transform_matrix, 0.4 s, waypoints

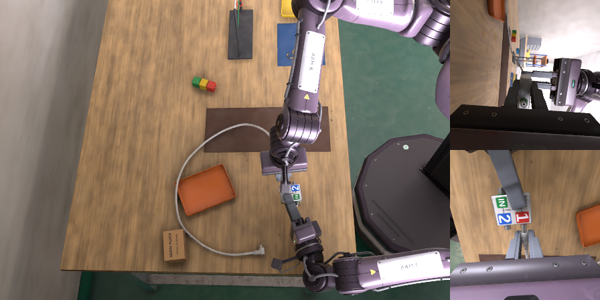R 537 -214 850, 1 0 -100, 85 -52 1, 12. L 568 -155 847, -30 -95 1, -1 1 100, 19. Camera 846 140 2024, -18 -39 -90, -80 59 -10
right matrix: 0.522 0.853 0.009 0.537 0.853 -0.522 0.005 -0.214 0.009 0.005 -1.000 0.850; gripper: 0.012
left matrix: 0.953 -0.005 -0.304 0.568 -0.304 0.007 -0.953 -0.155 0.007 1.000 0.005 0.847; gripper: 0.019

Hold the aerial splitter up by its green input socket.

right matrix: 0.525 0.851 0.002 0.531 0.851 -0.525 -0.005 -0.225 -0.003 0.005 -1.000 0.850; gripper: 0.000
left matrix: 0.956 -0.008 -0.294 0.571 -0.294 0.000 -0.956 -0.148 0.007 1.000 -0.002 0.846; gripper: 0.000
